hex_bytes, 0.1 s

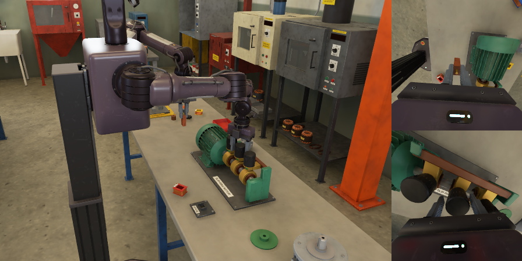R 201 670 1254, 0 100 0, 77 0 -64, 62. L -52 578 1435, 0 100 0, 93 0 36, 15. Base. Camera 850, 0 42 91, 100 -1 0

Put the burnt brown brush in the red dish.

8028077CD8008008006EC800800800800800800EDC800800800
